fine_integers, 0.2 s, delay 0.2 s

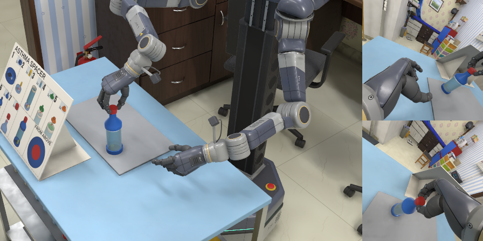R 640 -107 192, 5 -15 -99, 91 -41 11, 20, tips 15 28 124, 24 63 126, 5 63 125, -10 43 56, -22 42 50. L 642 107 111, 0 -91 -41, -100 0 0, 46, tips 15 -5 124, 14 -88 125, 6 -43 74, -10 -40 66, -22 -39 59. Base. Camera 1625 888 1251, -63 -46 -62, -61 79 4
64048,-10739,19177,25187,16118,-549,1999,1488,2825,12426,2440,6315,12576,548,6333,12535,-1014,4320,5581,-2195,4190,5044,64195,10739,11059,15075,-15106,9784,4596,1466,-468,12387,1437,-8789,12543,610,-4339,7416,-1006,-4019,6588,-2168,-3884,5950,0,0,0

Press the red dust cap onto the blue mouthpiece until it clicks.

64096,-10877,18493,25253,16141,-433,534,1876,5689,11335,2117,4591,11965,536,5027,11997,-1023,4287,5579,-2140,4148,5083,64190,10733,11062,15081,-15112,9777,4548,1459,-521,12389,1441,-8808,12542,612,-4349,7405,-1011,-4031,6570,-2123,-3903,5894,-3,1,2
